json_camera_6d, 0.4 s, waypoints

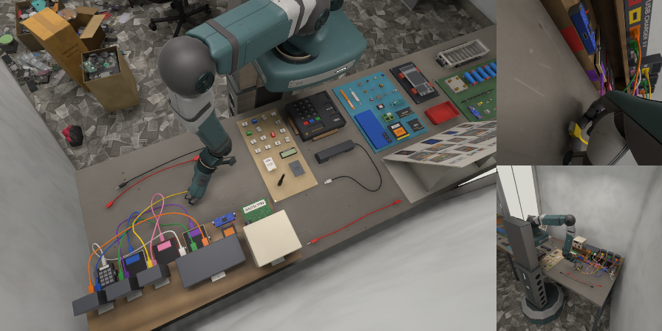R -207 91 915, -54 23 81, -18 91 -38, 7, tips 17 31 106, 18 63 108, 6 43 74. Base. Camera 1690, 3 -38 -93
{"arm": {"position": [-0.207, 0.091, 0.915], "rotation": [0.821, 0.349, 0.452, -0.179, 0.909, -0.377], "gripper": 0.007, "thumb": [0.017, 0.031, 0.106], "index": [0.018, 0.063, 0.108], "middle": [0.006, 0.043, 0.074]}, "base": [0.000, 0.000, 0.000]}

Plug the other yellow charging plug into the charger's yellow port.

{"arm": {"position": [-0.204, 0.092, 0.917], "rotation": [0.866, 0.441, 0.237, -0.343, 0.867, -0.361], "gripper": 0.006, "thumb": [0.017, 0.032, 0.105], "index": [0.018, 0.058, 0.106], "middle": [0.006, 0.043, 0.072]}, "base": [0.000, 0.000, 0.001]}
